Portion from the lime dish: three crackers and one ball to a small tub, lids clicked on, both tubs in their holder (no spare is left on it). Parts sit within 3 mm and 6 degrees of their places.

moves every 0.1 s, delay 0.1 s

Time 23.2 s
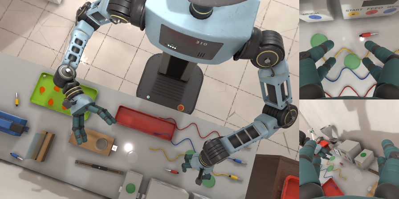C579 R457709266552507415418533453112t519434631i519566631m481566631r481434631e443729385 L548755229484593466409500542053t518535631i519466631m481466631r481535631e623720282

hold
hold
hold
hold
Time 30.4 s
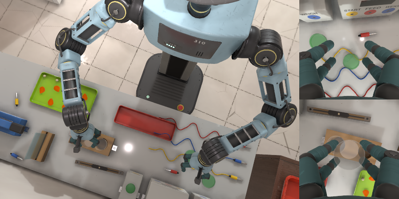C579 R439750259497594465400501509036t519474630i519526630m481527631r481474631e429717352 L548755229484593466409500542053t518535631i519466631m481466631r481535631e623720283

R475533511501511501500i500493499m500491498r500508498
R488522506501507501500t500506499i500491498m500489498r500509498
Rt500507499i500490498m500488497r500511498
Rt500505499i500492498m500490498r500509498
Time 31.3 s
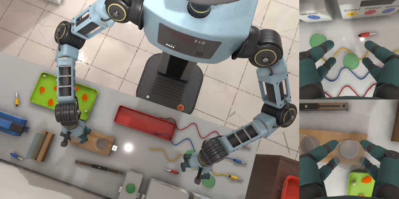C579 R427762264492594468403500524037t519474630i519526631m481527631r481473631e428718358 L548755229484593466409500542053t518535631i519466631m481466631r481535631e623720282

R501505501
R501505501
R501506500
R501506501
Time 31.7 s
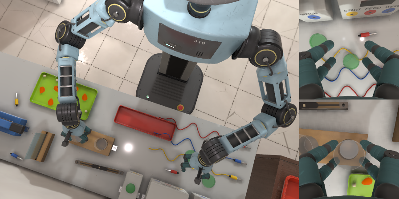C579 R427765264492594467403500524037t519474630i519526631m481527631r481473631e428718358 L548755229484593466409500542053t518535631i519466631m481466631r481535631e623720282

R501506501
R501506501
R501506501
R500506501
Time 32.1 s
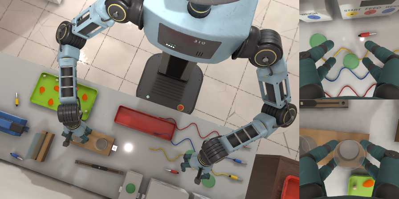C579 R427767264492594467403500524037t519474630i519526631m481527631r481473631e429719358 L548755229484593466409500542053t518535631i519466631m481466631r481535631e623720282

R500505501
R500505501t500503500i501496499m501494499r501505499
Rt500501500i500499500m500498500r500502500
R501502501t500499500i500501500m500501500r500499500
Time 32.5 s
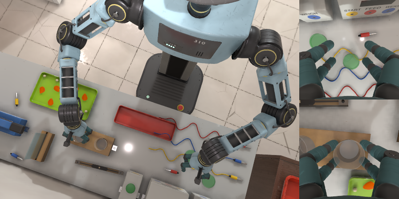C579 R427769264492594467403500524037t519473631i519526631m481527631r481473631e429719358 L548755229484593466409500542053t518535631i519466631m481466631r481535631e623720282

Rt500497500i500503500m500503500r500497500
Rt500495500i500505500m500505500r500495500
Rt500493500i500507500m500507500r500493500
Rm500505500
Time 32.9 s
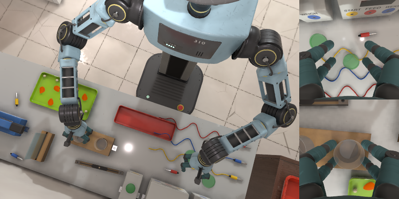C579 R427769264492594467403500524044t519470631i519530631m481531631r481470631e429719359 L548755229484593466409500542053t518535631i519466631m481466631r481535631e623720282

Rm500503500r500497500
hold
hold
R500487501 L502491504
R500473501 L505482509
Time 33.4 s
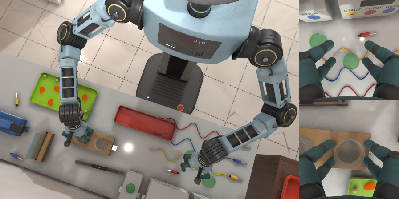C579 R427769264492594467403500524053t519465630i519534631m481534631r481466631e429719359 L548755229484593466409500542053t518535631i519466631m481466631r481535631e623720282

R500457501e494491495 L511479521
R501449501e494490492 L515482532
R501452501 L516488535
R501461501 L514494530
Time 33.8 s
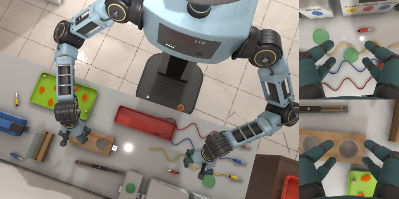C579 R427757264491594467403500524053t519465630i519534631m481534631r481466631e427717358 L551748235484593466409500542053t518535631i519466631m481466631r481535631e627718284

R500476500 L509498518
L504500509
hold
hold
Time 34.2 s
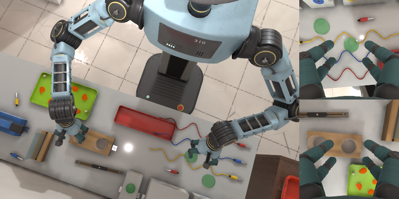C579 R427747264491594467403500524053t519465630i519534631m481534631r481466631e426714356 L555747242484593466409500542053t518535631i519466631m481466631r481535631e633716287

hold
B500501500
B502508500
B504522500
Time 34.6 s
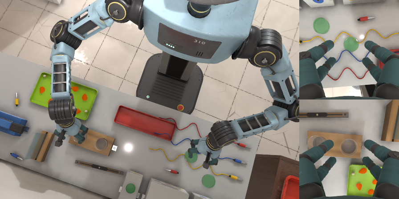C579 R427747263492594467403500524053t519465630i519534631m481534631r481466631e426714356 L554747243484593466409500542053t518535631i519466631m481466631r481535631e633716287

B507538500
B509549500
B510554501
L502500500 B510554501
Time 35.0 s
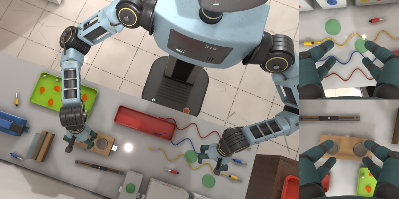C579 R439747256492594467403500524053t519465630i519534631m481534631r481466631e439714348 L567747235484593466409500542053t518535631i519466631m481466631r481535631e646716280

B509548500
B507536500
B504521500
hold
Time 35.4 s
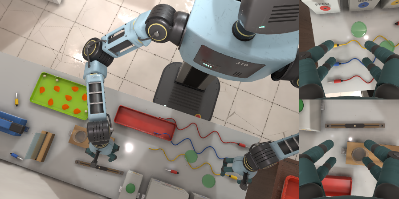C579 R459747245491594467403499524053t519465630i519534631m481534631r481466631e457714338 L587747224484593466409499541053t518535631i519466631m481466631r481535631e664716269

hold
hold
hold
hold
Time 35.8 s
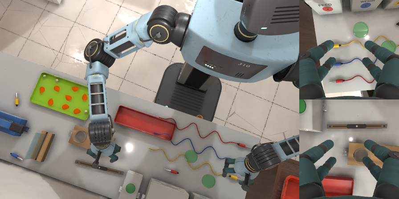C579 R459747245492594467403500524053t519465630i519534631m481534631r481466631e458714337 L586747224484593466409500542053t518535631i519466631m481466631r481535631e665716268

hold
hold
hold
hold
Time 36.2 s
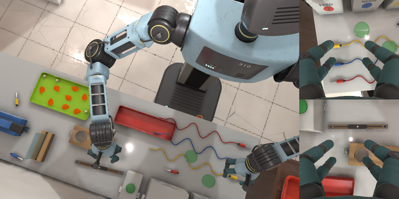C579 R460747244491594467403500524053t519465630i519534631m481534631r481466631e458714337 L587747224484593466409499541053t518535631i519466631m481466631r481535631e665716268

hold
hold
hold
Rt499497501i500504501m500503501r500496501
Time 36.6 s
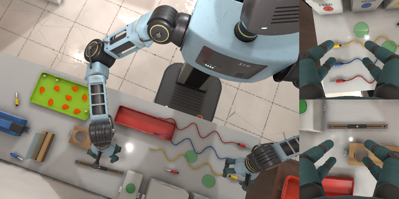C579 R460747245492594467403500524053t519465630i519534631m481534631r481466631e458714337 L587747224484593466409500541053t518535631i519466631m481466631r481535631e665716268

Rt499487502i500513502m500513502r500487502
Rt500479502i500524502m500524502r500476502
Rt500474500i500527500m500528500r500472500
Rt500479498i500522498m500522498r500478498
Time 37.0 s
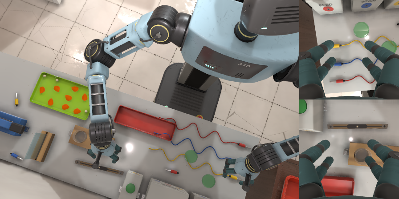C579 R460747245492594467403500524074t518454633i519544633m481544633r481456633e458714337 L587747224484593466409500541053t518535631i519466631m481466631r481535631e665716268

Rt500488498
hold
hold
R501493501i500501500
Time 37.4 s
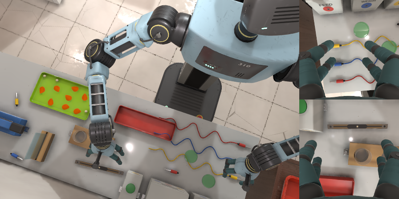C579 R460747245492594467403500524112t519434631i519565631m481565631r481435631e458714337 L587747224484593466409500541053t518535631i519466631m481466631r481535631e665716268

R501487501
R500483501
R500484501
R501488501
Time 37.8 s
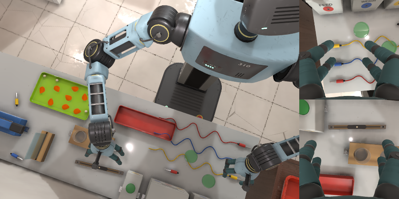C579 R460743245491594467403500524112t519434631i519566631m481566631r481434631e458713336 L587747224484593466409500541053t518535631i519466631m481466631r481535631e665716268

hold
hold
hold
hold
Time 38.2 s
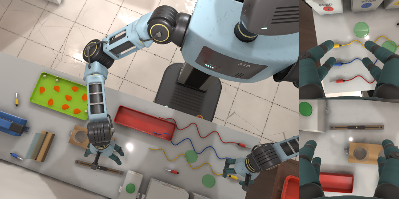C579 R460741245492594467403500524112t519434631i519566631m481566631r481434631e457712336 L587747224484593466409500541053t518535631i519466631m481466631r481535631e665716268

R501500501
R505502500499500497500
R513505500498499493500
R523508499497498487500
R533509498496498481500
R543510497495498475500
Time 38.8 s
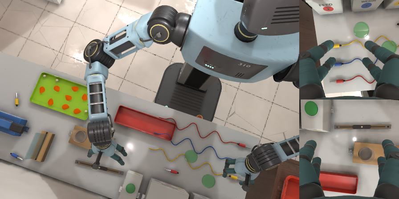C579 R465743244502594465403510522112t519434631i519566631m481566631r481434631e459715337 L587747224484593466409500541053t518535631i519466631m481466631r481535631e665716268

R552508498494499469500e510515508
R559503499494501462500e511516511
R562495499493504456500e513518514
R561486500493507450500e516521518
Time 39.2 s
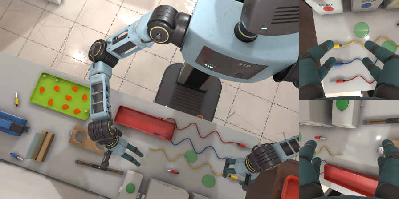C579 R485745243537583459415548520112t519434631i519566631m481566631r481434631e463720340 L587747224484593466409500541053t518535631i519466631m481466631r481535631e665716268

R554475500493511444500e519522522
R540464499494516439500e521521525
R521454498497521434500e523520528
R497446496500526431500e522517530
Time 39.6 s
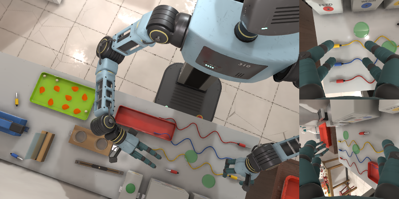C579 R502737242570548447458588523112t519434631i519566631m481566631r481434631e468726346 L587747224484593466409500541053t518535631i519466631m481466631r481535631e665716268

R471441496502529429500e520513531
R447439497505530427500e517508530
R428440500507528425500e512503527
R416443503508524423500e506498522
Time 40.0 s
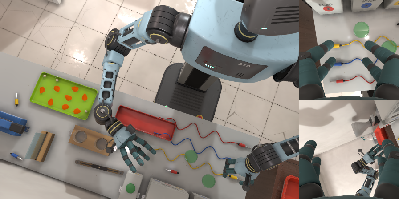C579 R496716240563489423545586524112t519434631i519566631m481566631r481434631e474730357 L587747224484593466409500541053t518535631i519466631m481466631r481535631e665716268

R412448505509519421500e500495518
R416458507510513420500e495492515
R427470508511507419500e492490512
R443483507512501419500
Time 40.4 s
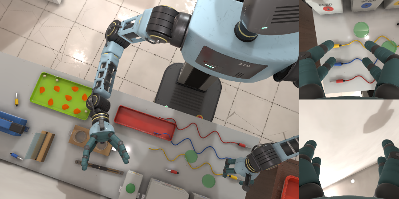C579 R461695241509461408599497511112t519434631i519566631m481566631r481434631e473727366 L587747224484593466409500541053t518535631i519466631m481466631r481535631e665716268

R461497506514496420500
R481508505517493421500e492488509
R499519507520491421500e493489509
R513529514525490420500e497492509
